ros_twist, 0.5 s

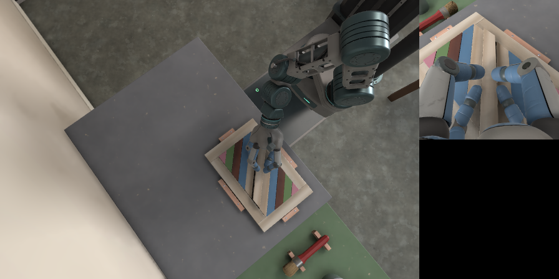R 488 177 916, 52 55 -65, 17 -81 -56, 31, tips 0 -22 154, 18 0 153, 0 28 157, -28 0 157. Base. Camera 682 138 1878, -11 -14 -98, -79 61 0

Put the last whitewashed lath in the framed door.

twist: {linear: {x: 0.003, y: 0.003, z: -0.020}, angular: {x: 0.00, y: 0.00, z: 0.00}}
gripper: {position: 0.017}
thumb: {thumb_x: 0.000, thumb_y: 0.000, thumb_z: 0.000}
index: {index_x: 0.005, index_y: 0.000, index_z: 0.003}
middle: {middle_x: 0.000, middle_y: 0.003, middle_z: 0.001}
ring: {ring_x: -0.005, ring_y: 0.000, ring_z: 0.001}
cmd_vel: {linear: {x: 0.000, y: 0.000}, angular: {z: 0.000}}
